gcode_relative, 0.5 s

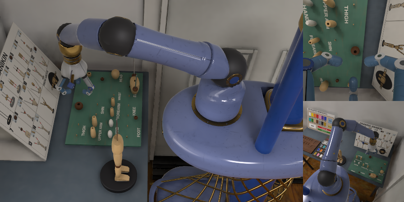R 527 -162 117, -1 0 -100, 87 -49 -1, 47, tips 0 -32 133, 27 16 133, -27 16 133. Base. Camera 315 808 1160, -4 -66 -75, -100 1 5

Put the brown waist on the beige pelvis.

G91 G1 X4.7 Y-7.4 Z-64.3 A-0.1 B0.2 C0.2 S46.9
